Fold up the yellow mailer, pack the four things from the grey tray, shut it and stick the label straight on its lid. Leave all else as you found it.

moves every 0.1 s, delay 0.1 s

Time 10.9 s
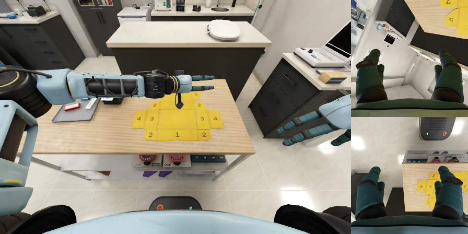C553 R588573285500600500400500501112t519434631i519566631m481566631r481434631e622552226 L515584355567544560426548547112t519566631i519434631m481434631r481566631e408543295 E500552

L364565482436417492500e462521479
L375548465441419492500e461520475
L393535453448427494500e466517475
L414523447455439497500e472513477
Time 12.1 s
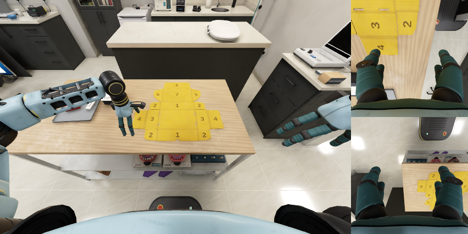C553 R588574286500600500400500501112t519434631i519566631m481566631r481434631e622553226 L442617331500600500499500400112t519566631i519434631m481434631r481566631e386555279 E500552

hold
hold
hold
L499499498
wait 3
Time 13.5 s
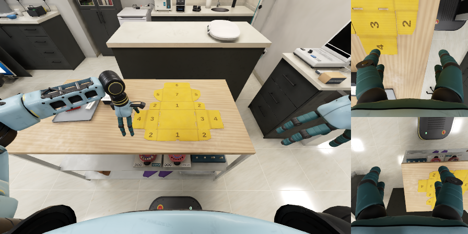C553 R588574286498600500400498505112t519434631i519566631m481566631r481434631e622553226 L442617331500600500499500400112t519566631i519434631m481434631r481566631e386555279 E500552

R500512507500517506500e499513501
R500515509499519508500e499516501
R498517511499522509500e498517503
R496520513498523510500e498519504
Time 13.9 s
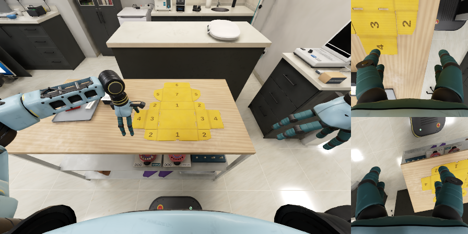C553 R588578289491600500403492523112t519434631i519566631m481566631r481434631e622557226 L442616331500600500499500400112t519566631i519434631m481434631r481566631e386555279 E500552

R493522516497525510500e497521508
R489524518496525511500e496522511
R485525521495525511500e496523513
R480527522494524511500e494523519
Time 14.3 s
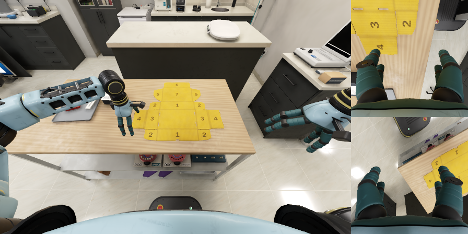C553 R587585294480598501415482549112t519434631i519566631m481566631r481434631e621563228 L442616331500600500499500400112t519566631i519434631m481434631r481566631e386555279 E500552

R475527524493524511500e493523522 L499500499
R469527525492523510500e492522526
R465526527491522508500e491520530
R461525527490520506500e490517534
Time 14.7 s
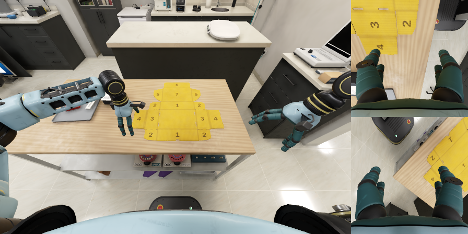C553 R579594302468595500434478572112t519434631i519566631m481566631r481434631e619571235 L442616331500600500499500400112t519566631i519434631m481434631r481566631e386555279 E500552

R459523527490519504500e489513537
R457522526491517501500e488507539
R458521524491517498500e488502539
R460519522492515496500e488496539
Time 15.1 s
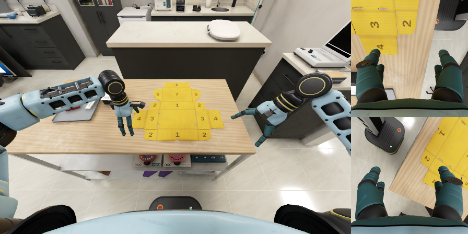C553 R566602311463593496453485587112t519434631i519566631m481566631r481434631e616575246 L442616331500600500499500400112t519566631i519434631m481434631r481566631e386555279 E500552

R463518520493515494500e488491538
R469516518495514491500e489487535
R475515517496514489500e489484533
R482514516498514488500e490480530
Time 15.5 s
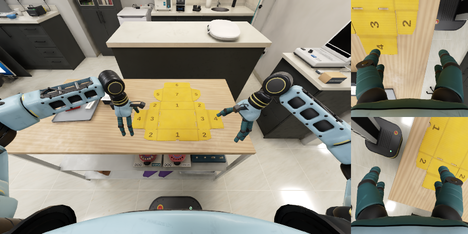C553 R554609318468595493468496595112t519434631i519566631m481566631r481434631e612573259 L442616331500600500499500400112t519566631i519434631m481434631r481566631e386555279 E500552

R488513515499514487500e490480527
R494512514500513487500e491478524
R499510513501512487500e491479521
R503508512502512487500e493478517
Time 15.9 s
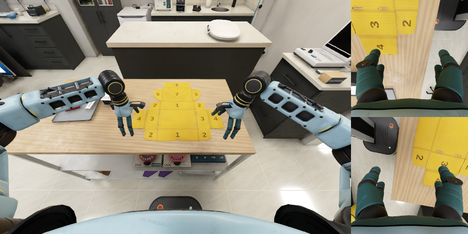C553 R550613324481598495483502598112t519434631i519566631m481566631r481434631e609567268 L442616331500600500499500400112t519566631i519434631m481434631r481566631e386555279 E500552

R506506510502511488500e494479514
R507504509503509490500e495482511
R508502507503507492500e496486508
R506501505502505494500e497491505
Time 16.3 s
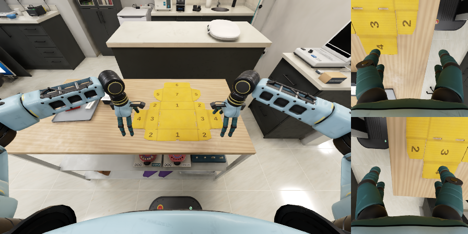C553 R552616328494600498496502600112t519434631i519566631m481566631r481434631e607560273 L442616331500600500499500400112t519566631i519434631m481434631r481566631e386555279 E500552

R504500503501504496500e497492505
R502500501e498496503
hold
hold
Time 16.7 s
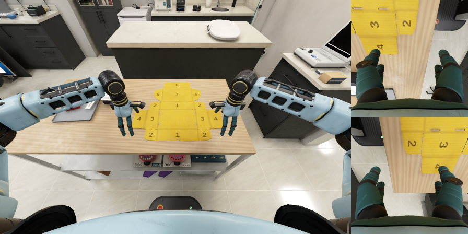C553 R553616330500600500501500600112t519434631i519566631m481566631r481434631e606557275 L442616331500600500499500400112t519566631i519434631m481434631r481566631e386555279 E500552

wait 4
R500499498
hold
hold
hold
R500507500t500504500i500496500m500496500r500504500 L500507500t500495500i500505500m500505500r500495500
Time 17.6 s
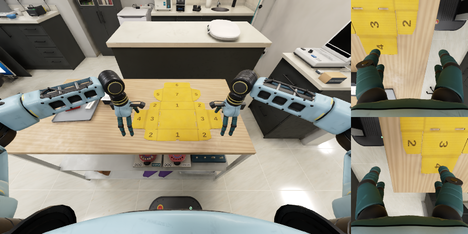C553 R553616330500600500501500600112t519434631i519566631m481566631r481434631e606557275 L442616331500600500499500400112t519566631i519434631m481434631r481566631e386555279 E500552

R501515501t500512500i500488500m500488500r500512500 L500515501t500488500i500512500m500512500r500488500
R502522501t500512500 L500522502t500488500i500512500m500512500r500488500
R502524502t500511500i500489500m500489500r500511500 L500524502t500489500i500511500m500511500r500489500
R502525501t500511500i500490500m500490500r500510500 L499525502t500489500i500511500m500511500r500489500
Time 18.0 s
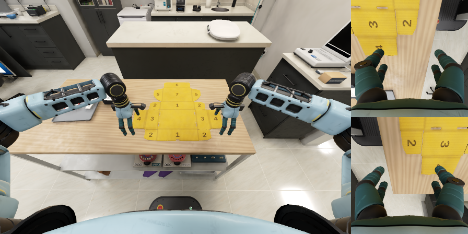C553 R554620330500600500501500600096t519444631i519557632m481557632r481443632e606558275 L442620331500600500499500400096t519556631i519443631m481443631r481557631e386556279 E500552

R502524502t500511500i500489500m500489500r500511500 L499525502t500489500i500511500m500511500r500489500
R502525502t500511500i500489500m500489500r500511500 L499525501t500489500i500511500m500511500r500489500
R502524502t500511500i500489500m500490500r500510500 L499524502t500489500i500511500m500511500r500489500
R502525502t500511500i500489500m500489500r500511500 L500524502t500489500i500511500m500511500r500489500e505505504
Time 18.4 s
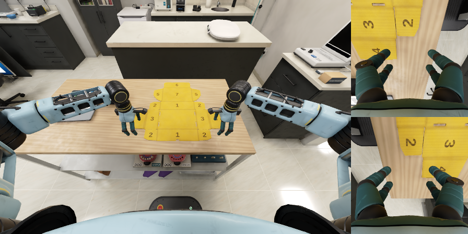C553 R554628331500600499501501600072t519457631i519545632m481545632r481455632e605561275 L442629332500600500499500400071t519543631i519456631m481456631r481545631e388559280 E500552

R502524502501500500500t500512500i500489500m500489500r500511500 L500524502t500488500i500511500m500511500r500489500e506505505
R503524502t500512499i500489499m500489499r500511499 L500524502t500488500i500512500m500512500r500488500e506507504
R503524502t500512499i500488499m500488499r500512499 L499524502t500488500i500512500m500512500r500488500
R502524502t500506500i500488500m500488500r500512500 L499524502t500494500i500512500m500512500r500488500
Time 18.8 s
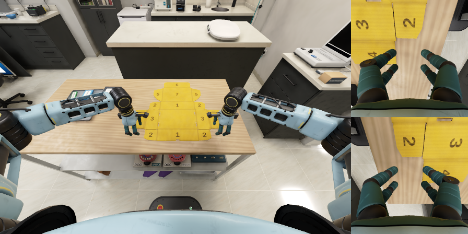C553 R555637332500600500501500600045t519471631i519533631m481533631r481467631e604564276 L442637333500600500499500400044t519528632i519468632m481468632r481532632e389561281 E500552

R502524501t500505500i500495500m500495500r500505500 L499524501t500495499i500506499m500506499r500494499
R502522501i500495500m500495500r500505500 L500522501
R501519501t500503499i500496499m500496499r500504499 L500520501t500494499i500507498m500507498r500494498
R500514500t500507498i500488497m500488497r500512497 L501514500t500501500i500501500m500501500r500499500
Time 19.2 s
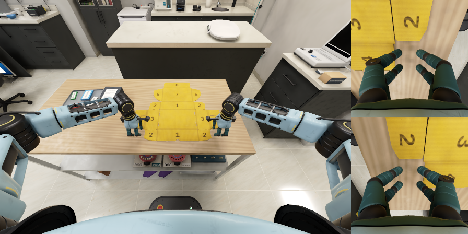C553 R556645333500600500501500600028t519479631i519523631m481524631r481476631e602567276 L441645334500600500499500400027t519521631i519478631m481478631r481522631e391565282 E500552

R500509500t500502500i500496499m500496499r500504499 L500510500t500497499i500506498m500506498r500493498
R500506499t500506498i500491497m500491497r500509497 L500506499t500502501i500499501m500499501r500500501
R499505499t500496501i500504501m500504501r500496501 L500505499
R499505499m500504502r500496502 L500505499t500502501
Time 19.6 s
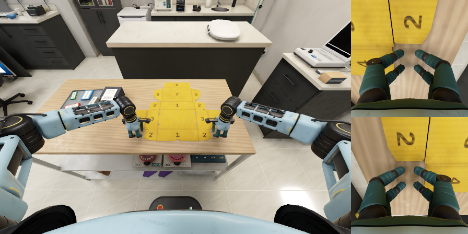C553 R556649333500600500501500600016t519484630i519516629m481516629r481484629e601569277 L442649334500600500499500400020t519518630i519482630m481482630r481518630e392567282 E500552

R499505499i500506502 L501505499
R499504499 L501505499
R499504499 L501504499
L501504499
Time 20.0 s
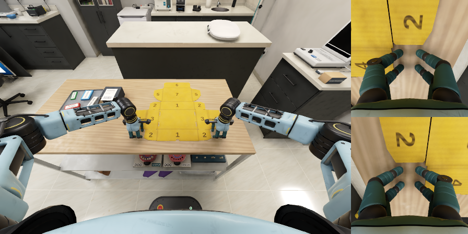C553 R556651333500600500501500600023t519480631i519520631m481519631r481481631e601570277 L442651334500600500499500400024t519520631i519480631m481480631r481520631e393568282 E500552

Rm500501500r500499500
Rr500498500 Lr500501500
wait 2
R497501499t500500501 L503502499
R495499499m500502501r500498501 L506500499
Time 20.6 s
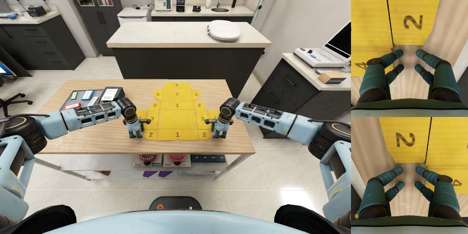C553 R556651334500600500501500600024t519480631i519520631m481519631r481481631e601570278 L442651335500600500499500400024t518520631i519480631m481480631r481520631e393568283 E500552

R492499499 L509499499
R491499497r500500501 L509499496
R492499485m500501500r500501500e503498498 L506499484
R494499471e511495491 L502500471
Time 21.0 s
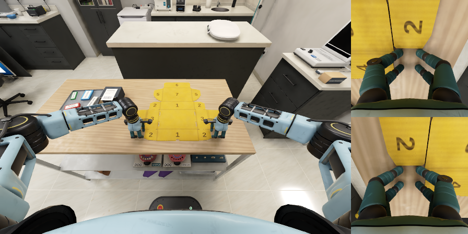C553 R554651333500600500501500600024t518480631i519520631m481521631r481479631e600570278 L444651334500600500499500400024t518520631i519480631m481480631r481520631e394568283 E500552

R494499459 L500500460
R494499454m500499500 L500500455e481495483
R494500453t501499500i500499500 L500500454
R495499456t501498500 L499499457t501501500
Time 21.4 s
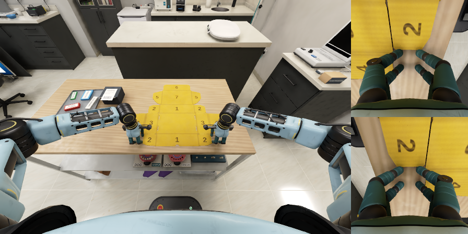C553 R553650323501600501501499600024t518481631i519521631m481521631r481480631e604569273 L444651324499600501500501400024t518520631i519479631m481480631r481520631e389567279 E500552

R500496468 L496496469i500501499
R501491479500497501500t500493500i500505500m500505500r500495500 L496491484
R489484480502485499500t500489500i500509501m500508500r500492500 L510480507
R472480473505471498500t500492500i500508500 L527472526
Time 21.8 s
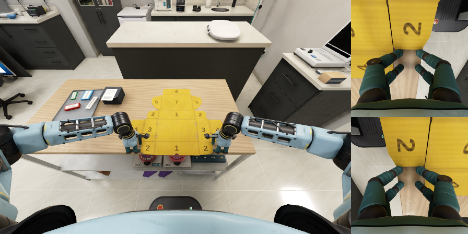C553 R552650312500600501501499600027t519478631i519521631m481521631r481479631e609568268 L442650314500600501499501400024t519520631i519480631m481480631r481520631e384566274 E500552

R456485466510459495500t500497500 L546476540i500500501
R450493463515455492500t500501500i500502500 L557486545t499500500e551503545
R447500462519454491500e475515524 L562495547e560506545
R446502463521454491500e468518528 L564500547e567507540
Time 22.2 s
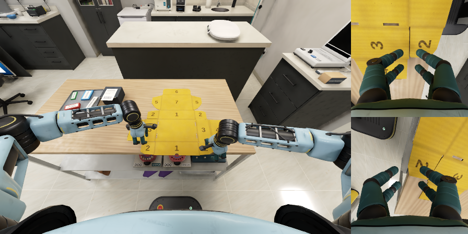C553 R541645303503599511463491592041t519471631i519528631m481528631r481472631e607568270 L454643324500600500499500400024t519521631i519480631m481480631r481520631e393566284 E500552

R445505466520453490500e457521532 L564501547e572508533
R443507471519453488500e446524535 L565501547e579508526
R440512478517454484500e432524536 L565501547e585507519
R439515486516456481500e422521533 L562503546e592506511
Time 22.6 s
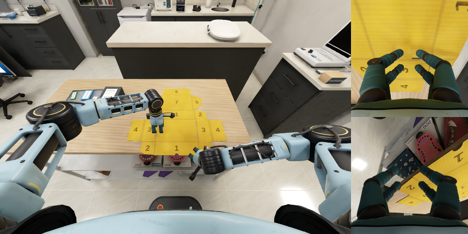C553 R523646293503594535420481557041t519472631i519529631m481528631r481472631e594575280 L475643340500600499499499400024t518521631i519480631m481480631r481520631e416568295 E500552

R441519492514460481500e421517526 L548507535
R447521496513465483500e429513516 L532512523
R460524500510477488500e448511507 L516516511
R474524503507488494500 L506519504
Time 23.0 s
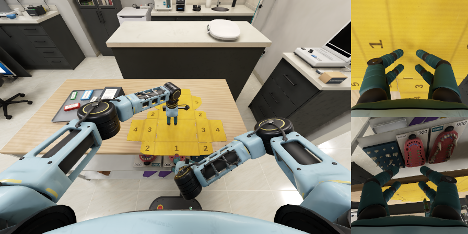C553 R504652290502586552401495512041t519472631i519529631m481528631r481472631e569582290 L492645352500600498499498400024t518521631i519480631m481480631r481520631e443570297 E500552

R487518503 L501520501
R495510502 L500519499
L500513499
Li500498500
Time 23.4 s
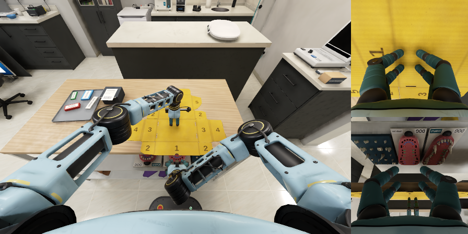C553 R497658291501582557400500501041t519472631i519529631m481528631r481472631e561585290 L494650354500600500499500400023t518521631i519481631m481481631r481520631e450572295 E500552

R501500501500500500500
R501500502 Lt501500500
Lt501500501
R500500501 Lt500498500i500503500m500503500r500497500
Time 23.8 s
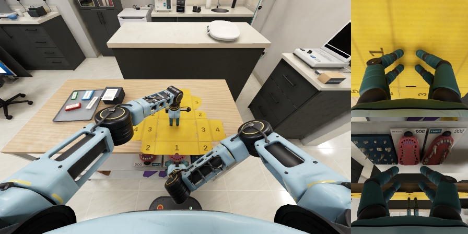C553 R497659292501582557400500501041t519472631i519529631m481528631r481472631e561585291 L494650355500600500499500400023t518520630i519481630m481480631r481520630e452573296 E500552

Lt500495499i500508498m500508498r500492498
Lt500492498i500512496m500512496r500488496
R500501502 Lt500493498
R500501503 Li500505498m500507498r500494498
Lt501503502i500490503m500491503r500509503
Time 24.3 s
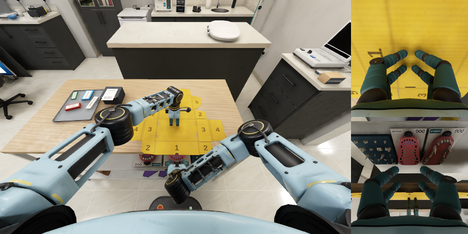C553 R497659292501582557400500501041t519472631i519529631m481528631r481472631e561585291 L494651354501600499499499400011t518517629i519490628m481489628r481511628e452573296 E500552

R501500502 Lt501504503
hold
Lt501504503i500492503m500490503r500509503
Li500493503m500490503r500508503
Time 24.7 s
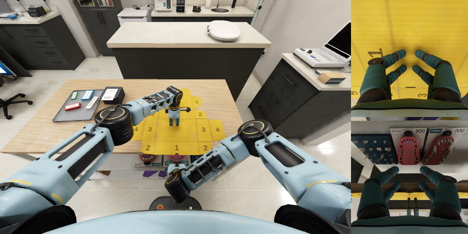C553 R497659293501582557400500501041t519472631i519529631m481528631r481472631e561585291 L494651355501600499499499400018t518519630i519485629m481486629r481515629e452573296 E500552

R500501505 Lt501504503i500492503m500490503r500508503
R500501513500500501500 Lm500491503r500508503
R500496518 Li500492502m500491503r500509502
R501486516 Li500492502
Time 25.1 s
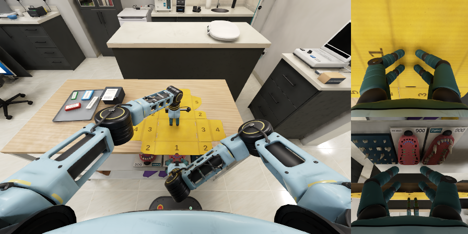C553 R497659294501582557400500501041t519472631i519529631m481528631r481472631e561585291 L494650355501600500499500400020t518519631i519482631m481481630r481518631e452573296 E500552

R501475514
R500467515 Lt501504502i500493502r500507502
R500463522499500500500 Lt501505502m500492503
R500462532497501500500e512471510
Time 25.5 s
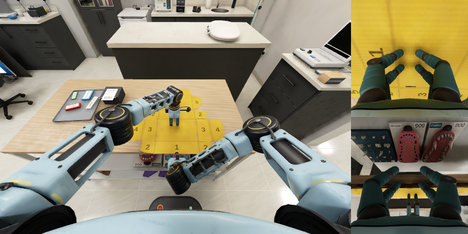C553 R497653298500582557400499501041t519472631i519529631m481528631r481472631e564581293 L494650355500600500499500400022t518519631i519480631m481481631r481520631e452573296 E500552

R501466542491501500500 Lm500492502
R501472548484500499500 Li500494501
R500482551479500500500m500501500 Lt501506502
R500493553479500501500 Lt501507502
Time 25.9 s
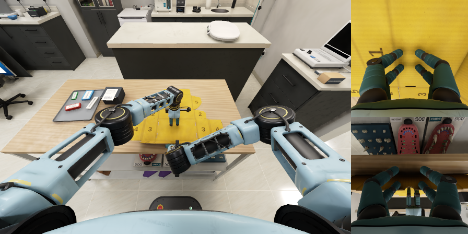C553 R497642309501586550400500501041t519472631i519529631m481528631r481472631e569572296 L494650355500600500499500400023t519519631i519479631m481480631r481521631e452573296 E500552

R500508551483500501500 Lt501507501i500495501r500505501
R501523546490500501500 Li500496501
R501527535 Lt501507501
R501521521 Li500496501r500504501
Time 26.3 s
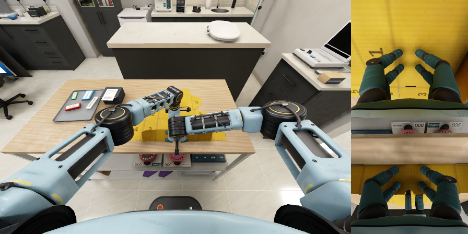C553 R497642324500595532400500501041t519472631i519529631m481528631r481472631e570569297 L494650355500600500499500400025t519519631i519479631m481480631r481521631e452573296 E500552

R503503502498502501500t500506499i500494499m500490500r500510500 Lt500507502
R509487485493506502500t500506500i500494500 Li500498501r500503502
R518479470488514503500t500505500e525491496
R530479460486523505500t500505500i500495500m500495500e535493491 Lt500506501i500500501
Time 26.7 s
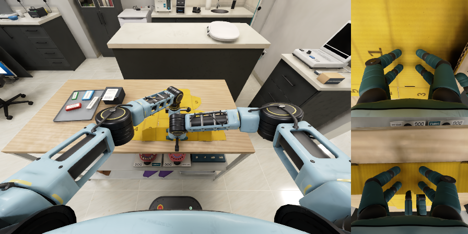C553 R498644326500595530400499503033t519476631i519525631m481525631r481477631e570570297 L494650355500600501499501400027t519521631i519477631m481479631r481522631e452573297 E500552

R539486460487533506500t500505500i500495500m500497500e541497486 Lt500504501m500494501r500501501
R544495467490539506500t500504499i500494499m500495499r500504499 Lr500500501
R546499474492543506500t500509497i500486495m500485495r500514495 L499506499t499517500i500485500m500480500r500513500
R547502479493545505500t500514495i500478491m500478491r500522491 L499496499t499523499i500478499m500474499r500519499
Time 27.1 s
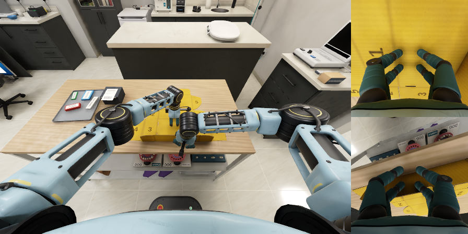C553 R509638313500599517406494534022t519481631i519519631m481518631r481482631e582568292 L494650355500600500499500400027t519522632i519479631m481478631r481523632e452573296 E500552

R547503482493546505500t500499501i500502501m500503501r500496501 L499491499t499524498i500476499m500474498r500521499
R547502484494545504500 L499490499t500512498i500481498
R545502487494545503500 L494491488t500497500i500498500m500501500r500501500
R544503491495545502500e531495471 L485495471t500491501i500506500m500509501r500495500
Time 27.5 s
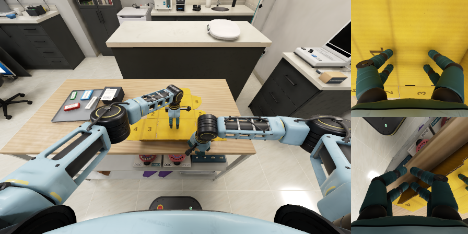C553 R524638305500600509435493576011t519486630i519512629m481512629r481488629e596569280 L494648353500600500499500400072t518546630i519457631m481454630r481542631e448571295 E500552

R543504497495545502500r500498501e527492473 L477497454t500491501i500508501m500511501
R542505501495545501500t500499500e524493474 L472498445r500496500e431497498
R534504502496537501500 L474502450e446498495
R522503501497523500500 L482508464
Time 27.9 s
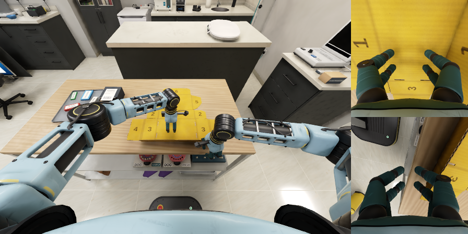C553 R538640303500600503481497598019t519482631i519518631m481517631r481482631e606567271 L489647343500600501499501400058t518537631i519463631m481462631r481537631e430571297 E500552

L491514480
L496519491
R500500499 L498518497
hold
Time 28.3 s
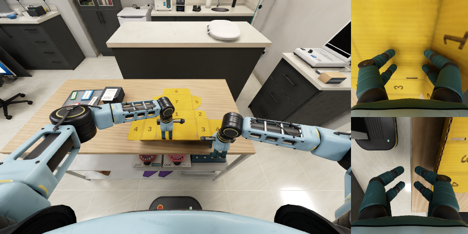C553 R544641304500600501501499600020t519482631i519518631m481517631r481482631e609567268 L484650334500600500499500400057t518536631i519464631m481464631r481537631e422572296 E500552

hold
Li500501500
hold
L499513499t501500501
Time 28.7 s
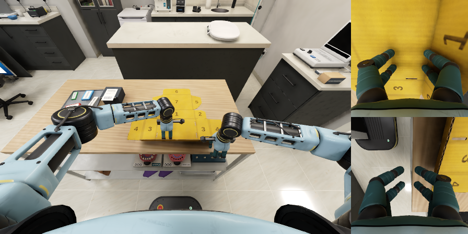C553 R544641304500600501501499600020t519482631i519518631m481517631r481482631e609567269 L484651335500600500499500400057t518536631i519463631m481463631r481536631e422573297 E500552

R500500503t500496500i500504500m500505500r500496500 Lt501500501i500502501m500501501
R501500516 Lm500502501
R502500531499500500500 L499513499500500500500r500499501
R496500540
